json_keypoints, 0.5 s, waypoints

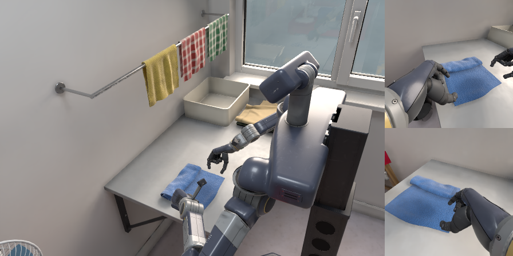R 391 -150 829, 5 48 -88, 100 -3 4, 33, tips 16 14 124, 15 80 125, 6 44 74, -10 40 66, -21 39 60. L 395 84 855, -1 -65 -76, -99 11 -8, 31, tips 15 -15 124, 15 -78 125, 6 -44 73, -10 -41 65, -21 -39 59. Base. Camera -113 825 1808, 44 -70 -56, -87 -49 -7
{"right": {"points": [384.5, -207.5, 934.5, 364.5, -149.5, 828.0, 417.0, -151.1, 830.3], "thumb": [15.6, 14.4, 124.4], "index": [15.2, 80.1, 125.3], "middle": [5.8, 43.9, 74.4], "ring": [-9.8, 40.0, 66.3], "little": [-21.4, 39.0, 59.8]}, "left": {"points": [395.5, 161.9, 946.3, 369.8, 87.0, 852.7, 419.9, 81.6, 856.9], "thumb": [15.1, -15.4, 124.2], "index": [15.2, -78.5, 125.1], "middle": [6.0, -43.6, 73.4], "ring": [-9.9, -40.5, 64.7], "little": [-21.5, -38.9, 58.6]}, "base": [0.0, 0.0, 0.000]}

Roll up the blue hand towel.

{"right": {"points": [384.1, -221.6, 923.9, 365.2, -158.2, 821.8, 405.3, -158.8, 821.9], "thumb": [15.4, 23.2, 123.4], "index": [15.3, 70.9, 124.3], "middle": [5.8, 44.0, 74.4], "ring": [-9.8, 40.1, 66.5], "little": [-21.1, 39.2, 60.2]}, "left": {"points": [385.3, 124.3, 924.8, 364.0, 60.9, 823.1, 405.6, 60.6, 823.1], "thumb": [15.0, -21.5, 124.3], "index": [15.3, -71.1, 125.5], "middle": [6.0, -43.4, 75.1], "ring": [-9.9, -40.8, 65.8], "little": [-21.5, -38.9, 59.6]}, "base": [0.0, -0.2, 0.000]}
